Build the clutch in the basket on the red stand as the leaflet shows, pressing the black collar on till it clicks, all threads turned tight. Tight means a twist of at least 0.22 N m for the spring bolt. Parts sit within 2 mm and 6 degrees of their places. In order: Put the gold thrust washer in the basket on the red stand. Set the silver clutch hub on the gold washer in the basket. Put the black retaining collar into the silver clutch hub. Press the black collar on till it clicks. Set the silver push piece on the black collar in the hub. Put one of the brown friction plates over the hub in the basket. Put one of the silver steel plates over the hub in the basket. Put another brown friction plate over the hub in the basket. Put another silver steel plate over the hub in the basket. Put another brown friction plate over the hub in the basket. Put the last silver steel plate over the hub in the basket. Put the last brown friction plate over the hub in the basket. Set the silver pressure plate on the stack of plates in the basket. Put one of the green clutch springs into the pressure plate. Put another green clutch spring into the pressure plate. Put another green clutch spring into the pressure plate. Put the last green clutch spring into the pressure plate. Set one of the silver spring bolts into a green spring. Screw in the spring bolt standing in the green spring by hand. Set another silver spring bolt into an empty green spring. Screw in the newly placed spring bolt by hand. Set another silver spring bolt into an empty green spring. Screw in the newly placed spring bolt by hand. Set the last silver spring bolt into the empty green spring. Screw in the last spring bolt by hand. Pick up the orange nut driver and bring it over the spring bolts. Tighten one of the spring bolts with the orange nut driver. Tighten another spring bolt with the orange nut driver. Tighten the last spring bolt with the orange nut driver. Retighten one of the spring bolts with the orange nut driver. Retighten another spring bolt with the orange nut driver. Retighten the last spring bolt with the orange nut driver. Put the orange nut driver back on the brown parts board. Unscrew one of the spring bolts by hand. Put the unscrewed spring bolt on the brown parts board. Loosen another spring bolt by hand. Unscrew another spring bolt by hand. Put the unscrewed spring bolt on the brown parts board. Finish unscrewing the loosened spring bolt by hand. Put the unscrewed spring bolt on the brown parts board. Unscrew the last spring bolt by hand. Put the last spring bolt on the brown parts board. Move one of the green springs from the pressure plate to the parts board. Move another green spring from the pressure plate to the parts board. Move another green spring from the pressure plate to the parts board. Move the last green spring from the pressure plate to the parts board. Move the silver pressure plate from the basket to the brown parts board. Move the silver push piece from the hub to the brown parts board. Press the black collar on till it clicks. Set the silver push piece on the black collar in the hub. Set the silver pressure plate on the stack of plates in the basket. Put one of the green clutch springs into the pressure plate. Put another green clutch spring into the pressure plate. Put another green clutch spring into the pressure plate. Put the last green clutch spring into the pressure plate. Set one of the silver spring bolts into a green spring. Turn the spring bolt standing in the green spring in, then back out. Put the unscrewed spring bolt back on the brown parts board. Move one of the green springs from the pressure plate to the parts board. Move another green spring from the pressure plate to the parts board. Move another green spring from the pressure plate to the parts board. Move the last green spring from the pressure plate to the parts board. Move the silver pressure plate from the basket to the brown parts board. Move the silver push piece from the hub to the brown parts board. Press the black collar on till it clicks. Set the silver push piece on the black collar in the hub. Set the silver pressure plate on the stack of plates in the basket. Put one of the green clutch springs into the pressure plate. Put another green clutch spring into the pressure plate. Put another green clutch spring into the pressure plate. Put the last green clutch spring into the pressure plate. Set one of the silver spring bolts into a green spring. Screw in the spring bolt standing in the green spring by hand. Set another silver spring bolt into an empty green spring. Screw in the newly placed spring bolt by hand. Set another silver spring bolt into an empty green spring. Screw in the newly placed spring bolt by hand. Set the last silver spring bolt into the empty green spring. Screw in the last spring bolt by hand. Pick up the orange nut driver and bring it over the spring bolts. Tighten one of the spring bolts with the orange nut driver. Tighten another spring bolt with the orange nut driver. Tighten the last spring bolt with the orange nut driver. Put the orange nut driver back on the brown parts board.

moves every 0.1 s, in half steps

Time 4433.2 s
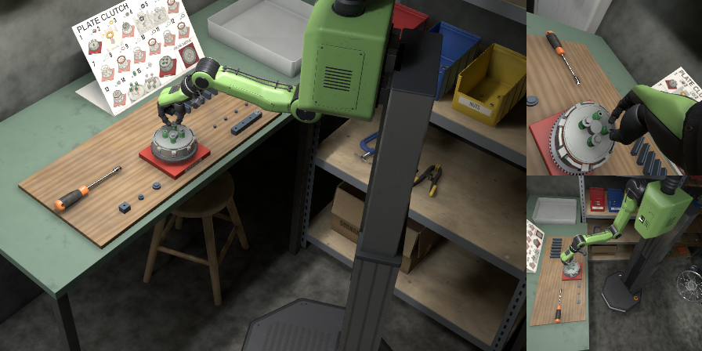C543 R450830663502599510403500526002t508534624i519559625m507544576r490541568e544789637

Rt509503499i497496499
Rt506498500i498501500
Rt505496500i499504500
Rt503495500i499506500
Rt500496500i501504500
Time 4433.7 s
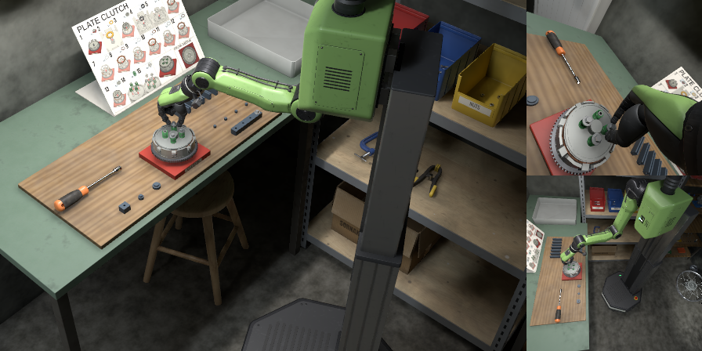C543 R450830663503599510403500526009t516530625i515563625m507544576r490541568e544789637

Rt493499500i506501500
R500500500t488503500i511497500
Rt487507500i512494500
Rt492507500i508493500
Rt499507500i502494499
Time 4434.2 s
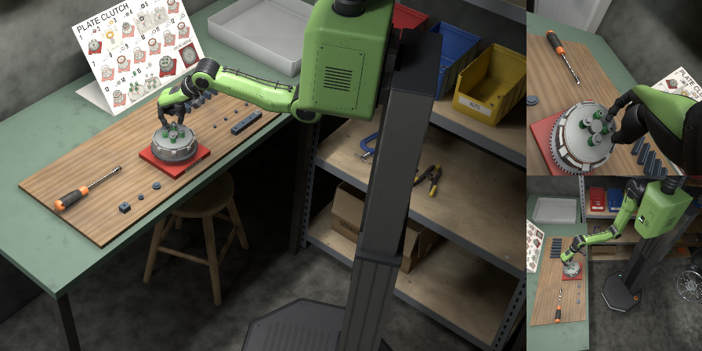C543 R450830663502599510403500526004t502533625i529559626m507544576r490541568e544789637

Rt504507500i497493499
Rt506507500i495493499
Rt505504500i496496499
Rt506503500i497497499
Rt506502499i496497498
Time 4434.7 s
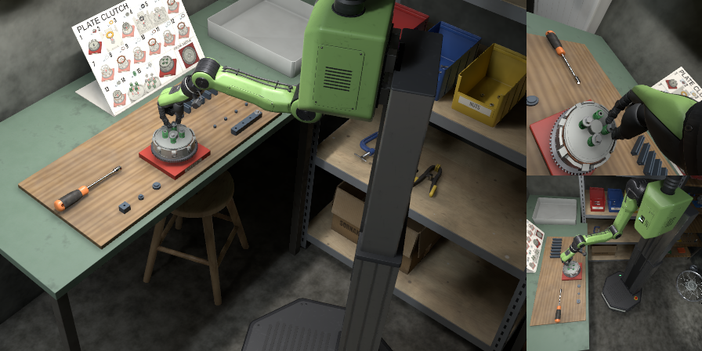C543 R450830663502599510403500526000t504537625i526556626m507544576r490541568e544789637

Rt507502499i496498498
Rt508502499i495498498
Rt509502499i495497498
Rt509503499i495496499
Rt509504499i496496499
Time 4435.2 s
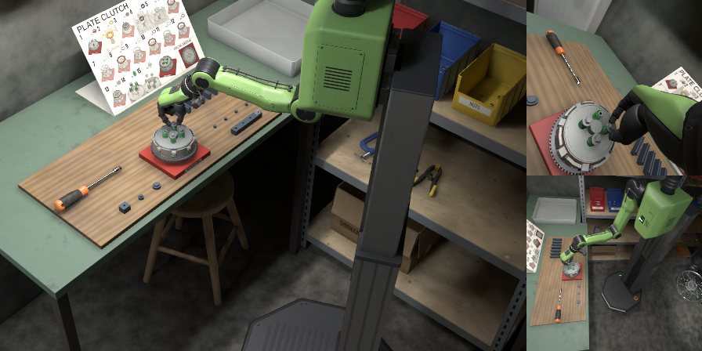C543 R450830663502599510403500526003t509533625i518560625m507544576r490541568e544789637

hold
Rt505498500i498501500
Rt504495500i499504500
Ri500505500
Rt497498500i504503500
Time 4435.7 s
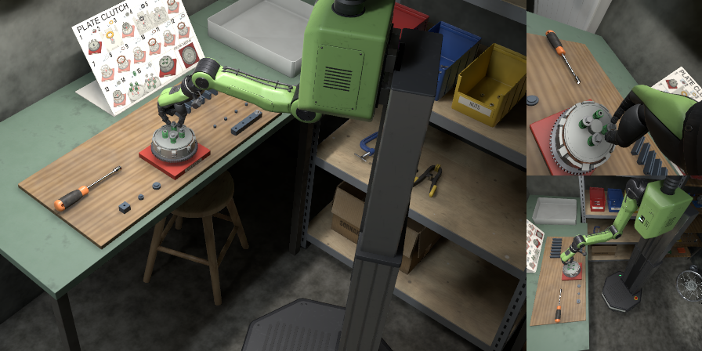C543 R450830663503599510403500526010t516529625i515563626m507544576r490541568e544789637

Rt490501500i509499500
Rt486505500i512495500
Rt488507500i510494500
Rt496507500i504494499
Rt503508500i499493499
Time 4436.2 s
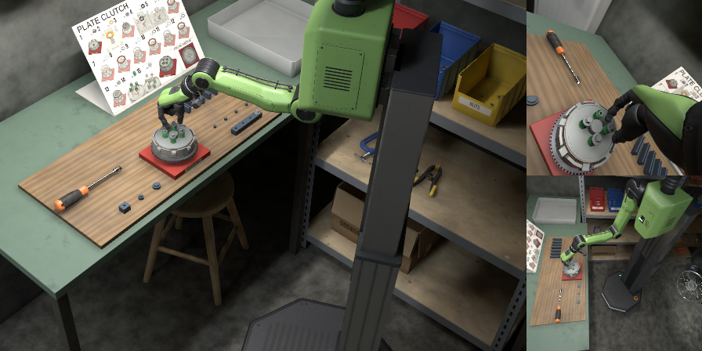C543 R450830663502599510403500526002t501534625i529559626m507544576r490541568e544789637

Rt506507499i495493498
Rt506504500i496495499
Ri497497499
Rt506502500i497497499
Rt507502499i496497498
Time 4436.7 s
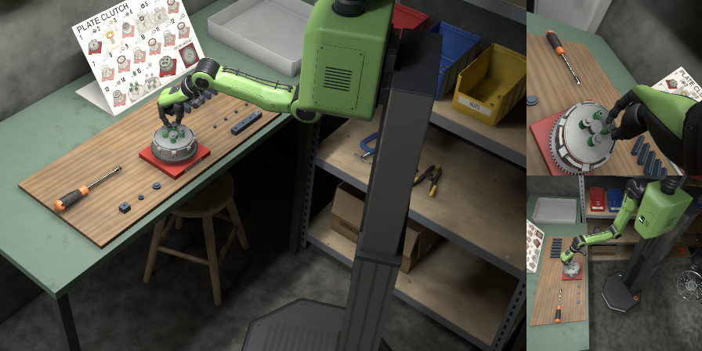C543 R450830663502599510403500526000t504536625i525557626m507544576r490541568e544789637

Rt508502499i495498499
Rt509502499i495497499
Rt509503499i495497499
Rt509504499i495496498
Rt508505499i497495498
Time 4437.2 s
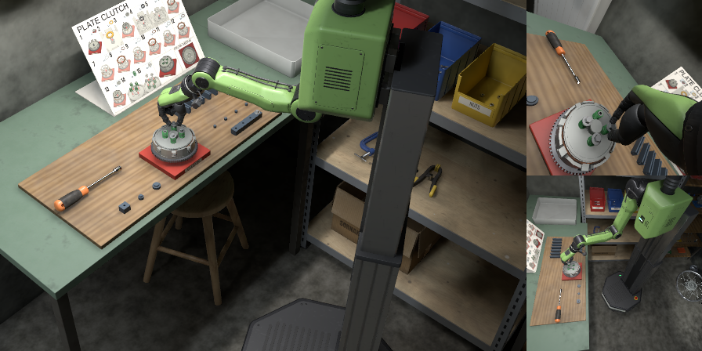C543 R450830663502599510403500526005t511532625i516560626m507544576r490541568e544789637

Rt505499500i498500500
Rt504497500i499503500
Rt503496500i499505500
Rt499497500i502503500
Rt493499500i507501500
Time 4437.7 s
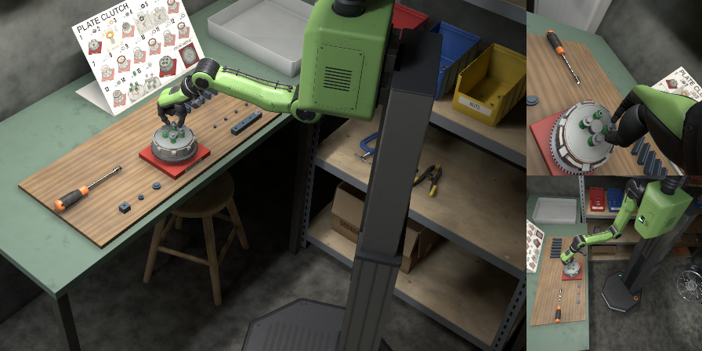C543 R450830663502599510403500526011t514528625i516564626m507544576r490541568e544789637

Rt488504500i512496500
Rt488507500i512494500
Rt493508499i507493499
Rt499507499i500494499
Rt504507499i496493498
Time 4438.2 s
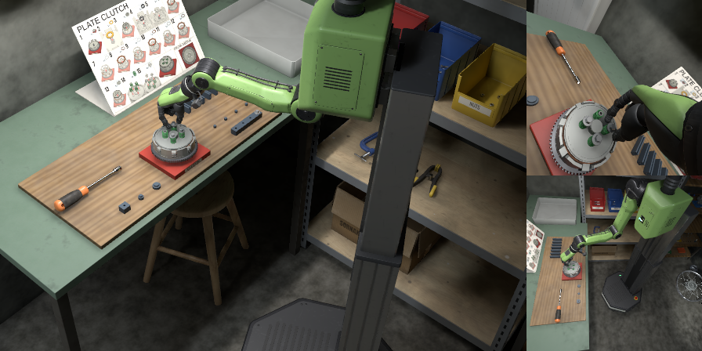C543 R450830663502599510403500526000t502537625i528556625m507544576r490541568e544789637

Rt506506500i495494499
Rt506503500i497496499
Rt506502500i497497499
Rt507501500i497498499
Rt507501500i495498499
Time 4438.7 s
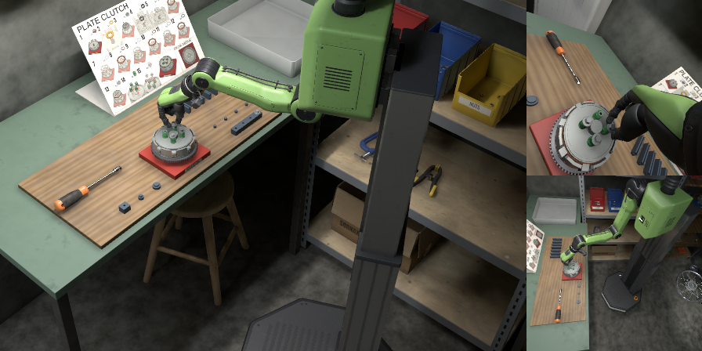C543 R450830663502599510403500526000t505536625i524557626m507544576r490541568e544789637

Rt509501499i495498498
Rt509502499i495497498
Rt509503499i495496498
Rt509504499
hold
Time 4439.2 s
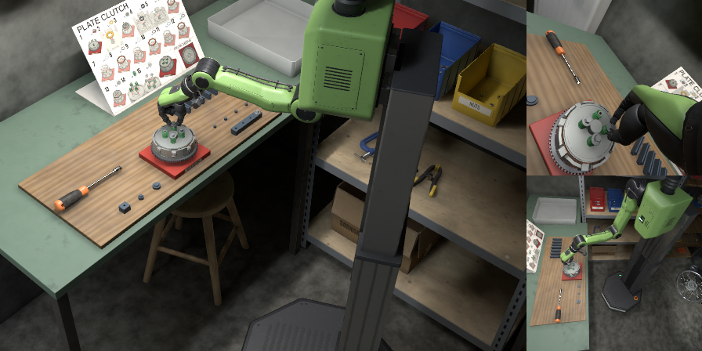C543 R450830663502599510403500526004t512533625i516560625m507544576r490541568e544789637

Rt505498500i499502500
Rt504495500i499505500
Rt502496500i500505500
Rt495498500i505502500
Rt489502500i510498500
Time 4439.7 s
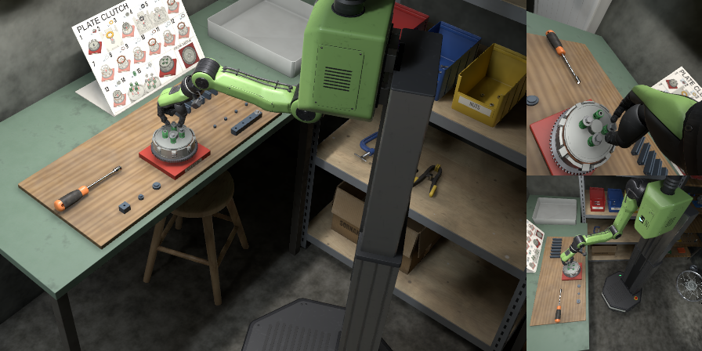C543 R450830663502599510403500526011t513528625i518564625m507544576r490541568e544789637

R500500500t486506500i512494500
Rt491507500i509493500
Rt497507500i503494500
Rt503507500i497494499
Rt505507499i495493498
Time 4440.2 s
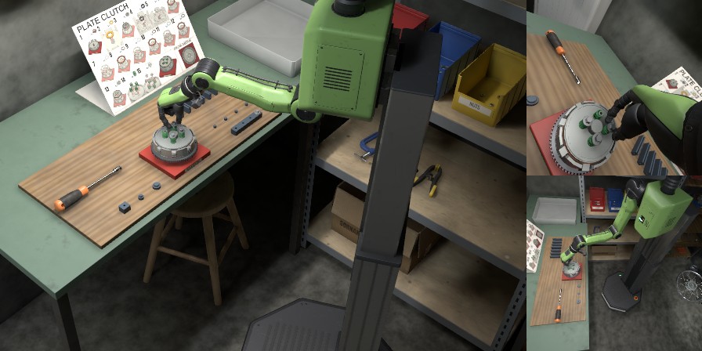C543 R450830663502599510403500526000t503537625i527556625m507544576r490541568e544789637

Rt506504500i496496499
hold
Rt506502500i497497499
Rt507502499i496497498
Rt508501499i495498498
Rt509502499i495497498
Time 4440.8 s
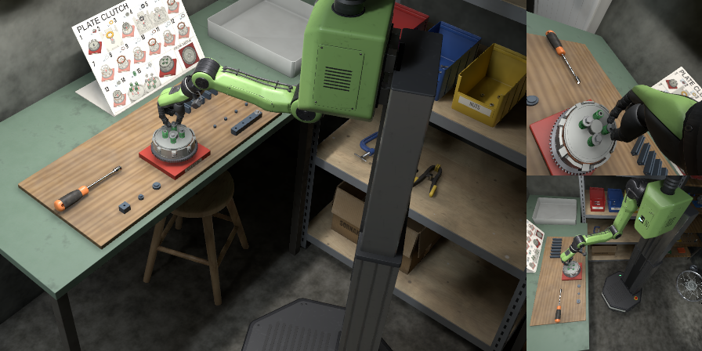C543 R450830663502599510403500526001t506535625i522558626m507544576r490541568e544789637

Rt510503499i495497499
Rt509504499i496496499
Rt508505499
Rt505499500i498501500
Rt504496500i499503500
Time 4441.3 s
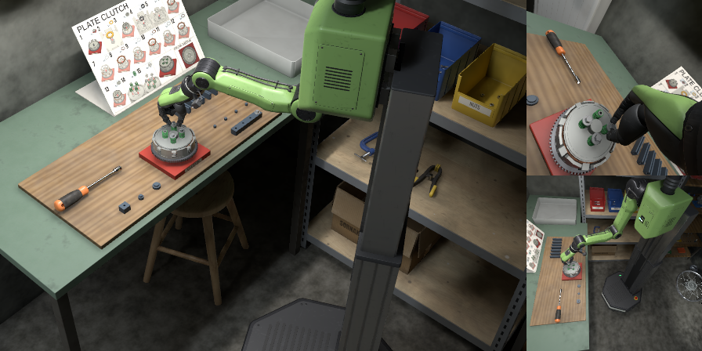C543 R450830663502599510403500526006t513532625i516561626m507544576r490541568e544789637

Rt503496500i500504500
Rt498497500i503503500
Rt491500500i508500500
Rt487504500i512496500
Rt488507500i511494500
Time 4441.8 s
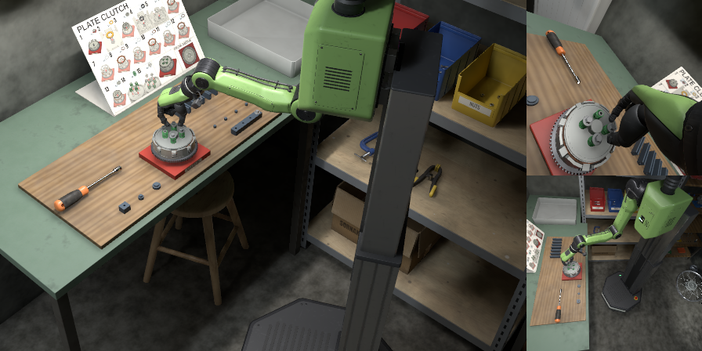C543 R450830663502599510403500526010t507529625i523563626m507544576r490541568e544789637

Rt494508499i505493499
Rt501508499i499493498
Rt506507499i496493498
Rt506504500i496495499
hold
